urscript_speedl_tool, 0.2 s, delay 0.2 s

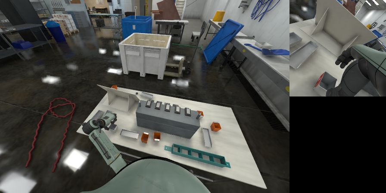R -289 757 430, 4 99 10, 33 -11 94, 78, tips 20 7 149, 31 104 150, 8 105 150, -13 48 79. Base. Head 15 45. Camera 883, 0 71 71, 100 0 0

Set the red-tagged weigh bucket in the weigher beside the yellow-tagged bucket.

speedl(in_tool([0.000, 0.000, 0.000, 0.00, 0.00, 0.00]), a=5)
rq_move(83)
set_thumb([0.000, 0.000, 0.000])
set_index([0.000, 0.000, 0.000])
set_middle([0.000, 0.000, 0.000])
set_ring([0.000, 0.000, 0.000])
set_base([0.000, 0.000, 0.00])
set_head([0.00, 0.00])
